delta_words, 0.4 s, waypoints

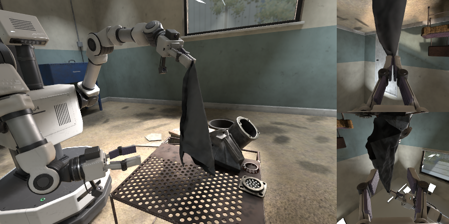R -118 262 426, 92 0 38, -38 0 92, 58. L 58 6 483, 47 47 -75, 85 -1 53, 1. Camera 814, -2 30 95, 100 6 0

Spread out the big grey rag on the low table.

R right 49 down 16 near 21 tipaway 1 ccw 14 tipright 1 close 4 L right 0 tipaway 0 close 1
